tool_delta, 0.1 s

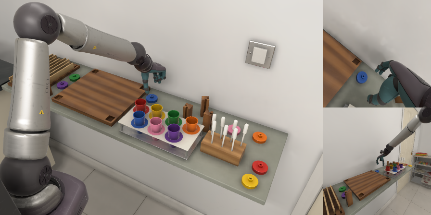R -41 660 954, 6 100 0, 47 -3 88, 69, tips 15 5 125, 24 88 125, 6 89 125, -10 40 66, -21 39 59. Base. Camera 762, 0 63 78, 100 1 0

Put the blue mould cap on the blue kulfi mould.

R523527543503505498501t500500499i500500500m500500500r500500500l500500500 B500500500
